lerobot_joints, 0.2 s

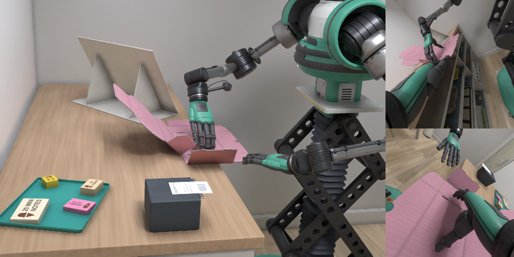R joints 48 22 -64 89 74 -66 -45, 416 54 875, 1 0 -100, -9 100 0, 96, tips 15 -24 116, 21 120 114, 4 123 113, -12 125 110, -29 120 89. L joints -37 31 27 112 97 -73 -87, 262 300 844, 15 -31 -94, -41 85 -34, 28, tips 56 -104 75, 26 -138 103, 4 -155 100, -18 -145 97, -40 -122 85. Torso joints 334. Base. Camera 652 1472 1403, -13 -94 -31, -99 12 5
{"right_j1.pos": 48.0, "right_j2.pos": 22.1, "right_j3.pos": -63.6, "right_j4.pos": 88.6, "right_j5.pos": 73.8, "right_j6.pos": -65.6, "right_j7.pos": -44.7, "right_grip.pos": 100, "right_thumb_x.pos": 15.4, "right_thumb_y.pos": -23.6, "right_thumb_z.pos": 116.1, "right_index_x.pos": 20.7, "right_index_y.pos": 120.1, "right_index_z.pos": 114.0, "right_middle_x.pos": 3.8, "right_middle_y.pos": 122.8, "right_middle_z.pos": 113.1, "right_ring_x.pos": -12.4, "right_ring_y.pos": 124.9, "right_ring_z.pos": 109.7, "right_little_x.pos": -29.2, "right_little_y.pos": 120.4, "right_little_z.pos": 88.6, "left_j1.pos": -37.1, "left_j2.pos": 30.6, "left_j3.pos": 26.8, "left_j4.pos": 112.3, "left_j5.pos": 97.4, "left_j6.pos": -72.8, "left_j7.pos": -86.9, "left_grip.pos": 29, "left_thumb_x.pos": 55.8, "left_thumb_y.pos": -103.8, "left_thumb_z.pos": 74.5, "left_index_x.pos": 26.1, "left_index_y.pos": -138.1, "left_index_z.pos": 103.3, "left_middle_x.pos": 4.3, "left_middle_y.pos": -154.7, "left_middle_z.pos": 100.2, "left_ring_x.pos": -17.5, "left_ring_y.pos": -145.4, "left_ring_z.pos": 96.9, "left_little_x.pos": -39.9, "left_little_y.pos": -122.4, "left_little_z.pos": 84.9, "t1.pos": 333.8, "forward.pos": 0.0, "left.pos": 0.0, "turn_left.pos": 0.0}

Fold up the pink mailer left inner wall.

{"right_j1.pos": 48.3, "right_j2.pos": 25.2, "right_j3.pos": -61.8, "right_j4.pos": 89.0, "right_j5.pos": 75.5, "right_j6.pos": -66.8, "right_j7.pos": -45.2, "right_grip.pos": 100, "right_thumb_x.pos": 15.3, "right_thumb_y.pos": -31.2, "right_thumb_z.pos": 112.3, "right_index_x.pos": 20.7, "right_index_y.pos": 123.5, "right_index_z.pos": 112.8, "right_middle_x.pos": 3.8, "right_middle_y.pos": 124.1, "right_middle_z.pos": 113.8, "right_ring_x.pos": -12.5, "right_ring_y.pos": 125.0, "right_ring_z.pos": 109.6, "right_little_x.pos": -29.2, "right_little_y.pos": 120.4, "right_little_z.pos": 89.6, "left_j1.pos": -43.4, "left_j2.pos": 24.6, "left_j3.pos": 28.2, "left_j4.pos": 115.1, "left_j5.pos": 97.5, "left_j6.pos": -71.2, "left_j7.pos": -90.9, "left_grip.pos": 29, "left_thumb_x.pos": 55.0, "left_thumb_y.pos": -103.7, "left_thumb_z.pos": 74.6, "left_index_x.pos": 27.2, "left_index_y.pos": -143.5, "left_index_z.pos": 96.7, "left_middle_x.pos": 4.1, "left_middle_y.pos": -153.2, "left_middle_z.pos": 102.1, "left_ring_x.pos": -17.9, "left_ring_y.pos": -144.9, "left_ring_z.pos": 97.3, "left_little_x.pos": -40.0, "left_little_y.pos": -122.4, "left_little_z.pos": 84.9, "t1.pos": 334.1, "forward.pos": -0.1, "left.pos": -0.1, "turn_left.pos": 0.0}
